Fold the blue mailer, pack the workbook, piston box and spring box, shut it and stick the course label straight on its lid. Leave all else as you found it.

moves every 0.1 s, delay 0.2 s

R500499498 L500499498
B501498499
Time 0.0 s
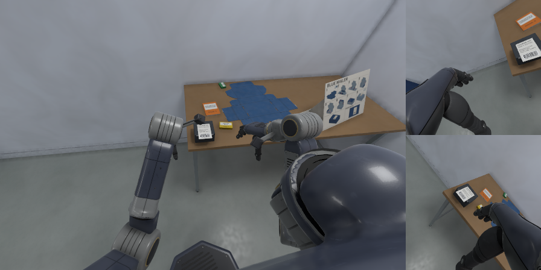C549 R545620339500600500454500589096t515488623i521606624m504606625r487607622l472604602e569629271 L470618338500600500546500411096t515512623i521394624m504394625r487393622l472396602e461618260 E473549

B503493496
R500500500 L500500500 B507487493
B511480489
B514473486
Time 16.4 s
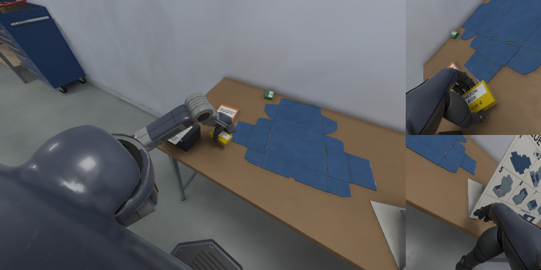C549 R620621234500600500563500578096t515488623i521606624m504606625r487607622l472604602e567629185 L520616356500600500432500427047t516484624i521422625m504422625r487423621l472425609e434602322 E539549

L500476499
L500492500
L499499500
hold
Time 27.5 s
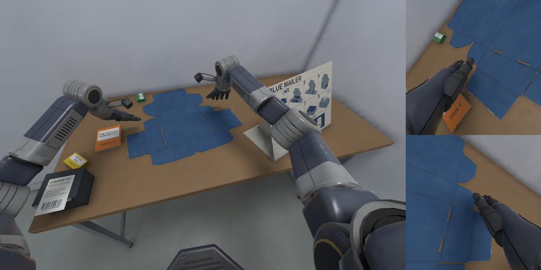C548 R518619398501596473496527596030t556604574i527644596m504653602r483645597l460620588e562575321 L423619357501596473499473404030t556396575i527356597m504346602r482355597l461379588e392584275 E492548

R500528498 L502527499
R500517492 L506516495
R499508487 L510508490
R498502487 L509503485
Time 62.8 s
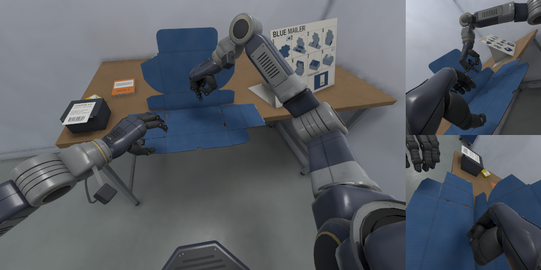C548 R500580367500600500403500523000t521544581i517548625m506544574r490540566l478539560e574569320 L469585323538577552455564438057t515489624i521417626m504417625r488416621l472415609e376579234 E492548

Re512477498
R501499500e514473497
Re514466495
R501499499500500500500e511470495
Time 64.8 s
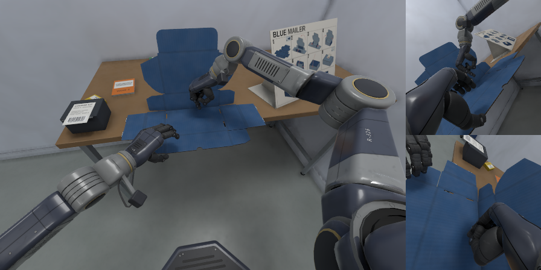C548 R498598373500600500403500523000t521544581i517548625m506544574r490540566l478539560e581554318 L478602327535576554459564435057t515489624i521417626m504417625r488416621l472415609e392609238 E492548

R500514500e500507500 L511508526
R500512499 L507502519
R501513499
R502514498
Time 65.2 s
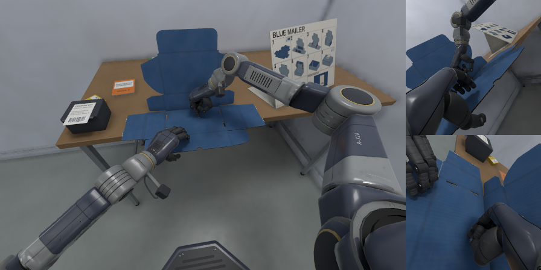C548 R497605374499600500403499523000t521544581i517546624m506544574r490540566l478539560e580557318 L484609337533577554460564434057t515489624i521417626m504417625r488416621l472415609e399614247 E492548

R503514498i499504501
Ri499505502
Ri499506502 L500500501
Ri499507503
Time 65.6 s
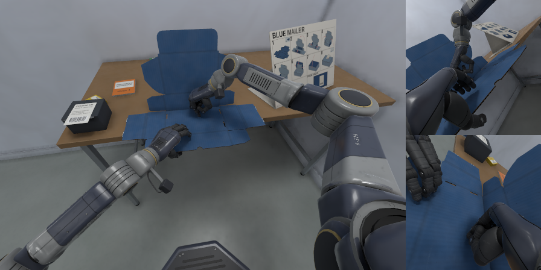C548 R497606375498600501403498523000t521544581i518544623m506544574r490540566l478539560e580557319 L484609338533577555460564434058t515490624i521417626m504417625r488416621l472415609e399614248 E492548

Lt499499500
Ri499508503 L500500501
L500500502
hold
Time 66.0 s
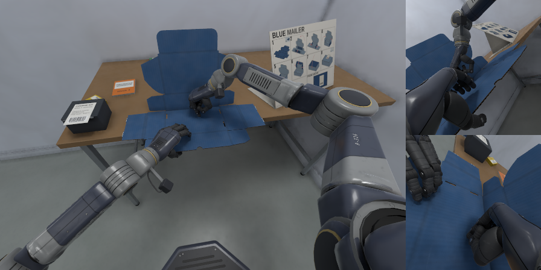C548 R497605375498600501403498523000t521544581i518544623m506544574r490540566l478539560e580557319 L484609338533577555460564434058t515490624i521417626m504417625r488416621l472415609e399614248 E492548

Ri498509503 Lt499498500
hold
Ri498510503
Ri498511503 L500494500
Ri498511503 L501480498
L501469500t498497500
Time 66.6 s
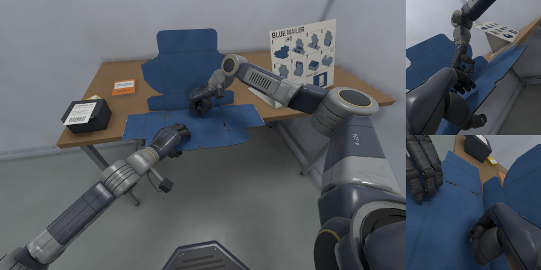C548 R497605375498600501403498523000t521544581i518545624m506544574r490540566l478539560e580557319 L484608338533577555460564434058t516490624i521417626m504417625r488416621l472415609e399614248 E492548

L499465506
L498466514499500501500
L498471523496500503500
Ri498512503 L498478530494500504500t498495500e491457542
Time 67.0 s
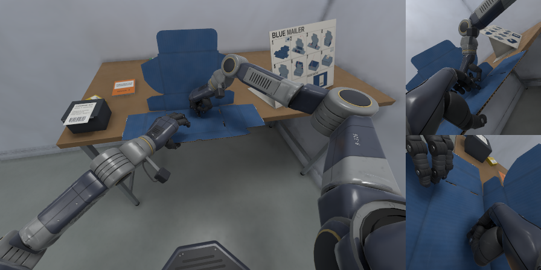C548 R497605375498600501403498523000t521544581i518545623m506544574r490540566l478539560e580557319 L483593342532578553460563433060t515492625i521417626m504417625r488416621l472415609e396606260 E492548

L497486535492500505500t498494499
L496495537491500506500t497491499
Ri498513504 L496504538492500505500t497490499
L496513536493500505500t496489500
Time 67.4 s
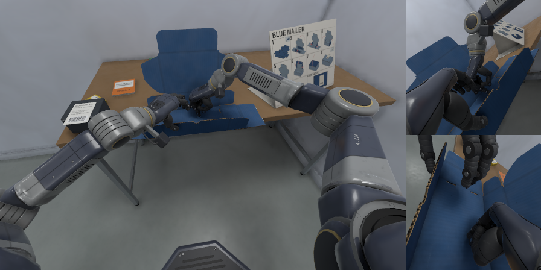C548 R497605375499600501403498523000t521544581i518545624m506544574r490540566l478539560e580557319 L482588354527586544456552427062t516494624i521417626m504417625r488416621l472415609e394588277 E492548

L496522532494500504500e508491514
Ri498514504 L496525524497500503500t496491500e506498507
Ri497515504 L496519514t496491499
L497518510500499501500t494490499
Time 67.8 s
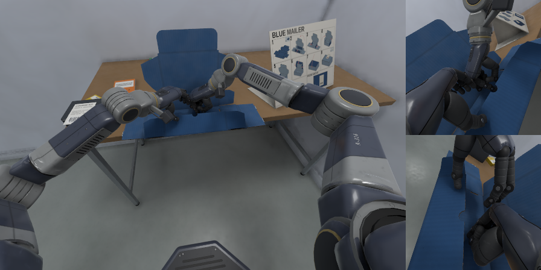C547 R498605376499600502403498524000t521544581i517548625m506544574r490540566l478539560e580558320 L481592367523590536453543423059t518491624i521418626m504417625r488416621l472415609e397582285 E492548

Ri498512503
Lt492489500
Ri498511503
L498516507t492488500i501498499
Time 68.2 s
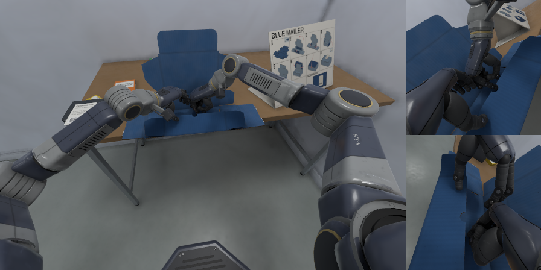C547 R498605376498600502403498524000t521544581i517548625m506544574r490540566l478539560e580558320 L481593367522591535453541422059t518491624i521418626m504417625r488416621l472415609e397581285 E492548

L498518509t491488500
Ri498510503 L498521510
L497523511t490487499
L497524511
Ri498510502 Lt490487499
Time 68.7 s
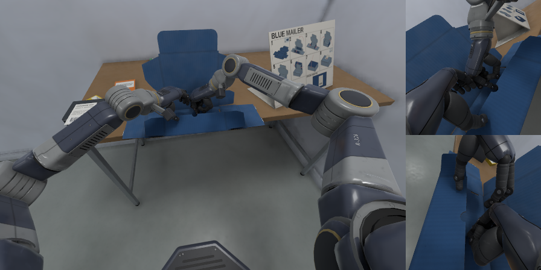C547 R498605376498600502403498524000t521544581i517549625m506544574r490540566l478539560e580558320 L481593368522591535453541422058t517491624i521418625m504417625r488416621l472415609e397581286 E492548

L497524512t489487500i500498501
hold
Lt488486499
hold
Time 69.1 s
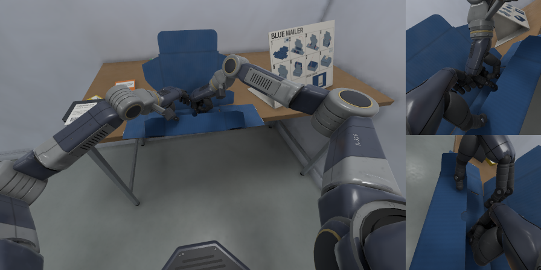C547 R498605376498600502403498524000t521544581i517549625m506544574r490540566l478539560e580558321 L481593368522591534453541421059t517491625i521417626m504417625r488416621l472415609e397581286 E492548

hold
Ri498511503
Ri498510502
hold
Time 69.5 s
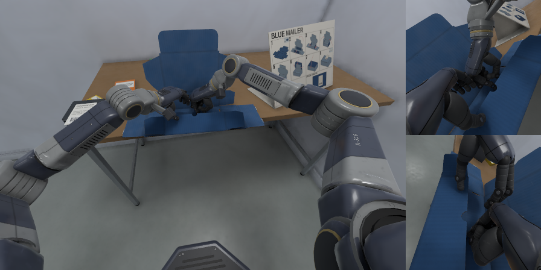C547 R498605377498600502403498524000t521544581i517549625m506544574r490540566l478539560e580558320 L481594368521591535453541421056t514488624i521417626m504417625r488416621l472415609e397581286 E492548

Ri499509502
hold
Lt491489499
hold
hold
Lt492490499i501500499
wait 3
Lt492491500
hold
Ri499509502 Li500498501
Lt493491500
Ri499508502
hold
L497517508502502500500t493492499
L497505503502504500500
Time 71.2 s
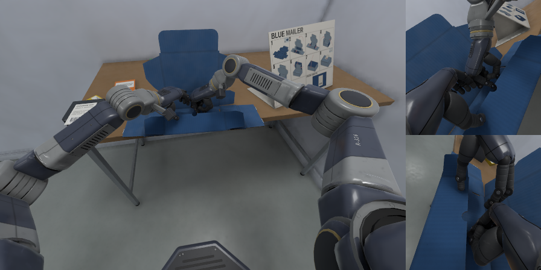C547 R498605376498600502403498524000t521544581i517549625m506544574r490540566l478539560e580558320 L481593368521591535454541421056t514488625i521417626m504417625r488416621l472415609e397581286 E492548

Ri499508502 L498496495504504498500t493493499
L499489485508503495500t494494499
L500488476509502494500e488514480
L501492471508501495500t499500500i500501500
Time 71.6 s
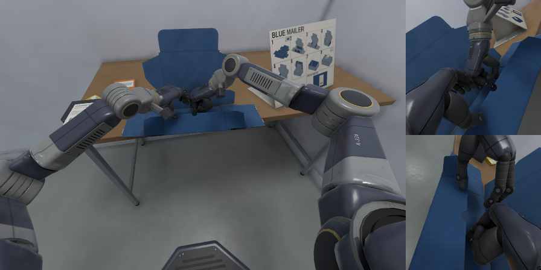C548 R497605375498600501403498523000t521544581i518546624m506544574r490540566l478539560e580557319 L481590363525589538451545425051t509483624i521416626m504417625r488416621l472415609e395582281 E492548

L501498469507500495500t500502500
Ri498511503 L501504469507500495500t501504500
L490503473503499495500t504505500
Ri498512503 L470498481496497495500t506505501e481500467
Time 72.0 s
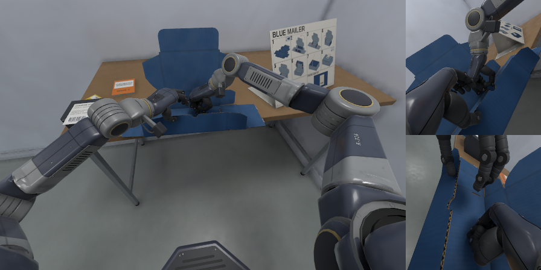C548 R497605375498600501403498523000t521544581i517546624m506544574r490540566l478539560e580557319 L482587350531582548455557431052t509484624i521417626m504417625r488416621l472415609e392592271 E492548

R501515496501501499500 L456494487490496495500
R502515496504504501500 L450493489487496495500t503503500
R502515495506506503500 L450492490487495495500
R503515495507507504500i498513503 L450492491487495495500
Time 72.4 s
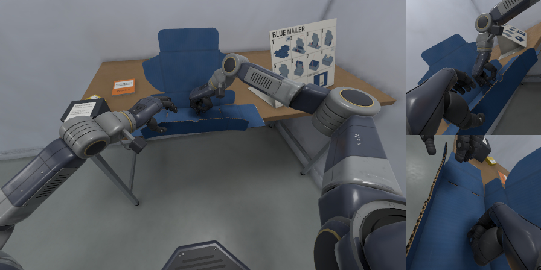C548 R498605375497600505404495526000t521544581i517546624m506544574r490540566l478539560e583557318 L465585343536584540464552423057t515489625i521417626m504417625r488416621l472415609e383589256 E492548

R502515496507506504500e517503491 L462495493489497496500e490488478
R502515496507506504500i498513503 L482498497e495493490
R501515496505505503500i498514503
hold
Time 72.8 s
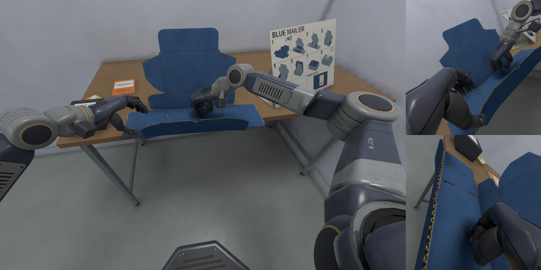C548 R498605375490598518408484535000t521544581i517547624m506544574r490540566l478539560e591557314 L449583339539587530471543415058t515490624i521417626m504417625r488416621l472415609e379585247 E492548

R500514498i498514503
Ri498515503
hold
hold
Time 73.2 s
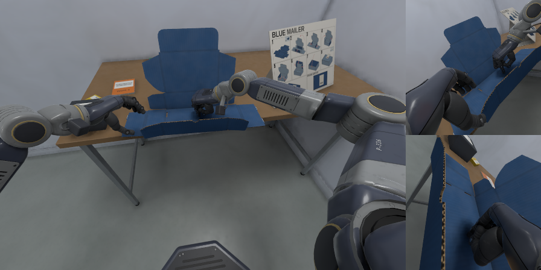C548 R498605375488597521409481536000t521544581i517547624m506544574r490540566l478539560e592557313 L449583339539587530471543414058t515490624i521417626m504417625r488416621l472415609e379585247 E492548

Ri498516503
L500501500
hold
L499501500500499500500
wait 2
L500501501i500499500
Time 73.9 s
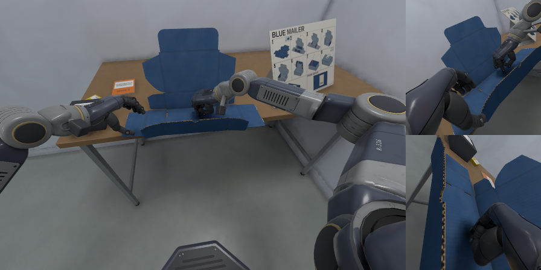C548 R498605375488597521409481536000t521544581i517548624m506544574r490540566l478539560e592557313 L449583339538587531471543414058t515490624i521417626m504417625r488416621l472415609e379585247 E492548

Lt516491501i500490499m500496501r500499500
Lt541471494i502469493m500483502r499489501l499496499
Lt553448479i504452482m500456495r497467496l496490497
Lt538432461i504459480m500441481r496457489l491474487
Lt498430454i503473480m500451476r496454477l490468479
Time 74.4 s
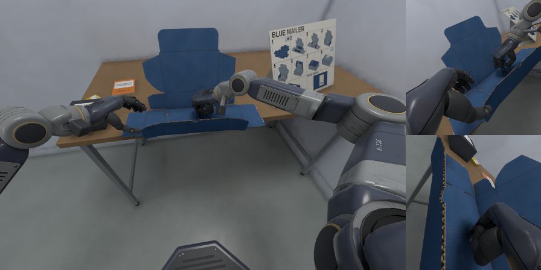C548 R498605375488597521409481536000t521544581i517548624m506544574r490540566l478539560e592557313 L449583339538587531471543414057t565454614i524378615m504386626r486394621l470408608e379585247 E492548

Lt485454467i502486487
Lt489481486i501495496m500496496r499490493
Lt497500501i497506507m500510508r500502502l498495494
Lt499514510i491537525m499546521r501525516l500506505
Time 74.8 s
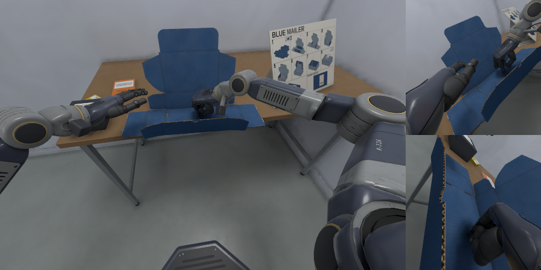C548 R498605375488597521409481536000t521544581i517548624m506544574r490540566l478539560e592557313 L449583339538587531471543414028t559398575i526359600m504351606r483359602l461379588e379585247 E492548

Lt489528513i490569527m500589502r504574511l505541517
Lt477539507i495576516m502591464r506593474l514576500
Lt467542496i500557502m503558454r506569452l515571471
Lt476532494r503527456l505542460
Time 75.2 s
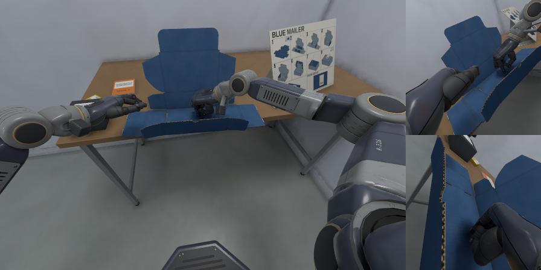C548 R498605375488597521409481536000t521544581i517548624m506544574r490540566l478539560e592557313 L449583339538587531471543414000t547423588i516422629m504439611r487433613l472420603e379585247 E492548

Lt486516494i500510498l505510471
Lt493507498i500505498m500501494r500501493
L498501503499500499500t497502498m500500495r500500496l502500495
L490502517493501495500t498502499r500500497l501500498
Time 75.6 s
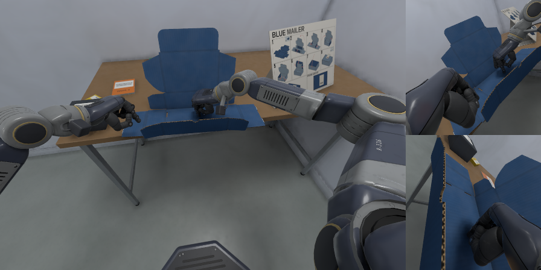C548 R498605375488597521409481536000t521544581i517548624m506544574r490540566l478539560e592557313 L449583339538587531471543414000t523454582i517450625m506457578r490460569l477461562e379585247 E492548

L482503531487502492500
L480504537485502490500
L481506539486502490500i500498501e508492532
L484509542489501492500i500498501e511492534
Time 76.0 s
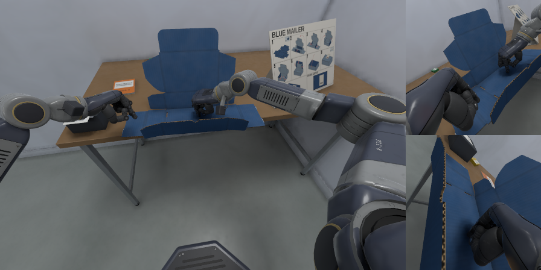C548 R498605375488597521409481536000t521544581i517548624m506544574r490540566l478539560e592557313 L443584350548586515473531409000t522456581i518454624m506457575r490460566l478461560e380583256 E492548

L487513545492501494500e516495537
L490517547494501496500e520494539
L493519548495501497500e524492541
L495520546496501497500e528492541
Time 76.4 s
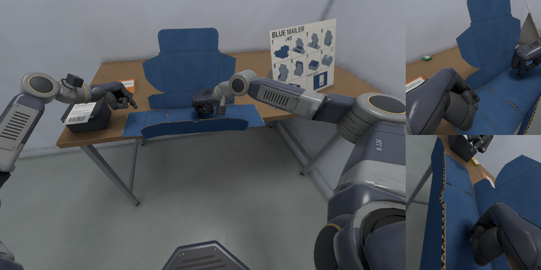C548 R498605374488597521409481536000t521544581i517548624m506544574r490540566l478539560e592557313 L438589369557582502473521406000t521456581i518452625m506457575r490460566l478461560e387580273 E492548

L496520543496501497500e532489539
L500520537497500497500
L507519531498499496500
L515514519
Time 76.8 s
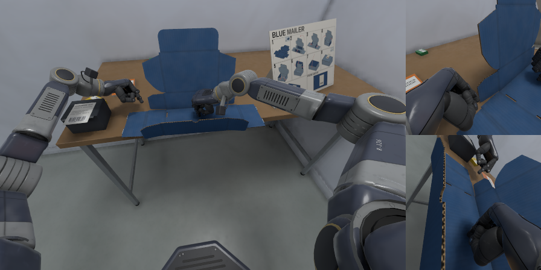C548 R498605374488597521409481536000t521544581i517548624m506544574r490540566l478539560e592557313 L438598389562578495472516405000t521456581i518452625m506457575r490460566l478461560e401575290 E492548

L522507507
L520503496
L515502488499499501500
L507501481
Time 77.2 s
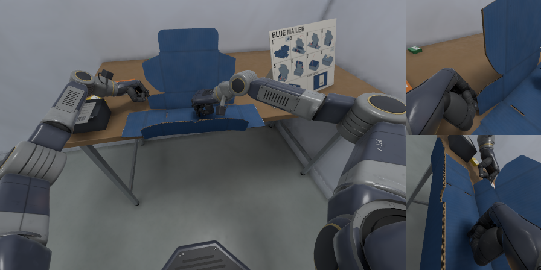C548 R498605374488597521409481536000t521544581i517548624m506544574r490540566l478539560e592557313 L446601390563577495473516405000t521456581i518452625m506457575r490460566l478461560e406577293 E492548

L501501476498498500500e477509477
L503502473499493501500i500503499
L509503473502488502500
L514500477505486503500i500505498
